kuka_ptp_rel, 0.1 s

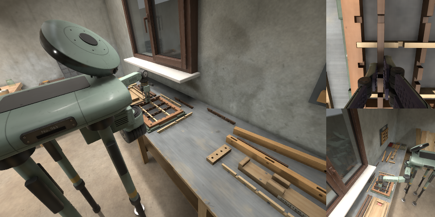R joints -98 104 92 80 76 91 17, 541 496 66, -1 1 -100, 1 -100 -1, 9. Torso joints 564. Base. Camera 89 -610 672, 41 75 -52, 84 -53 -12

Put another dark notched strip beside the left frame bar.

PTP_REL {A1 0.14, A2 -0.16, A3 0.14, A4 -0.02, A5 0.13, A6 -0.16, A7 -0.08}
GRIP(0.3)
